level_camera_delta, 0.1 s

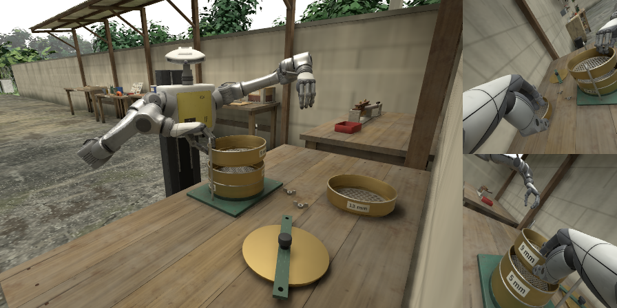R -85 268 839, 53 85 5, 85 -53 6, 0, tips 17 42 134, 25 60 135, 6 55 135, -11 57 132. L 294 141 1031, -2 97 -25, 8 25 97, 27, tips 15 -29 134, 24 -73 135, 6 -72 135, -12 -73 131. Base. Camera 424, -1 32 95, 100 2 0

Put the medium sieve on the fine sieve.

R500513500500500499500t502528487i498486495m500493496r500493496 L500500500500500500501t499500500m500500500 B500500500
